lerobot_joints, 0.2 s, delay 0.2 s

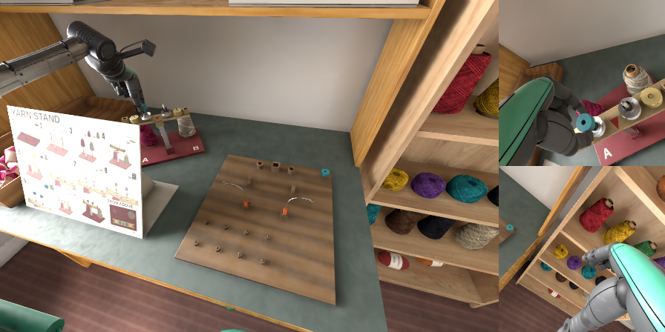R joints 49 91 7 118 98 -101 29, 352 -371 435, 0 0 -100, 100 0 0, 96, tips 15 -12 123, 21 106 124, 4 106 125, -13 107 122, -28 104 102. L joints 100 64 -89 75 65 -68 47, 618 477 219, 1 -1 -100, -85 -53 0, 11, tips 12 -30 125, 16 -67 125, 7 -45 70, -10 -42 63, -22 -41 56. Torso joints 270. Base. Head 12 39. Camera 126 18 508, 70 17 -70, 21 -98 -2
{"right_j1.pos": 49.2, "right_j2.pos": 91.1, "right_j3.pos": 6.9, "right_j4.pos": 117.6, "right_j5.pos": 97.5, "right_j6.pos": -101.5, "right_j7.pos": 28.6, "right_grip.pos": 100, "right_thumb_x.pos": 14.9, "right_thumb_y.pos": -12.1, "right_thumb_z.pos": 123.0, "right_index_x.pos": 21.1, "right_index_y.pos": 105.7, "right_index_z.pos": 124.2, "right_middle_x.pos": 4.0, "right_middle_y.pos": 106.4, "right_middle_z.pos": 125.3, "right_ring_x.pos": -12.5, "right_ring_y.pos": 106.7, "right_ring_z.pos": 121.6, "right_little_x.pos": -28.1, "right_little_y.pos": 104.4, "right_little_z.pos": 102.2, "left_j1.pos": 99.7, "left_j2.pos": 63.7, "left_j3.pos": -88.5, "left_j4.pos": 74.7, "left_j5.pos": 64.7, "left_j6.pos": -68.0, "left_j7.pos": 46.8, "left_grip.pos": 12, "left_thumb_x.pos": 12.3, "left_thumb_y.pos": -29.8, "left_thumb_z.pos": 124.7, "left_index_x.pos": 16.5, "left_index_y.pos": -67.1, "left_index_z.pos": 125.4, "left_middle_x.pos": 6.6, "left_middle_y.pos": -45.0, "left_middle_z.pos": 69.9, "left_ring_x.pos": -9.7, "left_ring_y.pos": -41.8, "left_ring_z.pos": 62.5, "left_little_x.pos": -21.6, "left_little_y.pos": -41.1, "left_little_z.pos": 55.5, "t1.pos": 270.5, "forward.pos": 0.0, "left.pos": 0.0, "turn_left.pos": 0.0, "pan.pos": 12.3, "tilt.pos": 38.7}

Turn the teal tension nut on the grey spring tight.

{"right_j1.pos": 49.3, "right_j2.pos": 91.0, "right_j3.pos": 6.9, "right_j4.pos": 117.6, "right_j5.pos": 97.5, "right_j6.pos": -101.6, "right_j7.pos": 28.6, "right_grip.pos": 100, "right_thumb_x.pos": 14.9, "right_thumb_y.pos": -12.0, "right_thumb_z.pos": 123.1, "right_index_x.pos": 21.1, "right_index_y.pos": 105.6, "right_index_z.pos": 124.2, "right_middle_x.pos": 3.9, "right_middle_y.pos": 106.3, "right_middle_z.pos": 125.3, "right_ring_x.pos": -12.6, "right_ring_y.pos": 106.7, "right_ring_z.pos": 121.6, "right_little_x.pos": -28.2, "right_little_y.pos": 104.3, "right_little_z.pos": 102.2, "left_j1.pos": 99.7, "left_j2.pos": 63.7, "left_j3.pos": -88.5, "left_j4.pos": 74.7, "left_j5.pos": 64.7, "left_j6.pos": -68.0, "left_j7.pos": 46.8, "left_grip.pos": 0, "left_thumb_x.pos": 8.9, "left_thumb_y.pos": -47.0, "left_thumb_z.pos": 121.6, "left_index_x.pos": 22.1, "left_index_y.pos": -51.0, "left_index_z.pos": 121.5, "left_middle_x.pos": 6.5, "left_middle_y.pos": -45.0, "left_middle_z.pos": 70.0, "left_ring_x.pos": -9.8, "left_ring_y.pos": -41.8, "left_ring_z.pos": 62.7, "left_little_x.pos": -21.1, "left_little_y.pos": -41.2, "left_little_z.pos": 54.7, "t1.pos": 270.5, "forward.pos": 0.0, "left.pos": -0.1, "turn_left.pos": 0.0, "pan.pos": 12.4, "tilt.pos": 38.7}
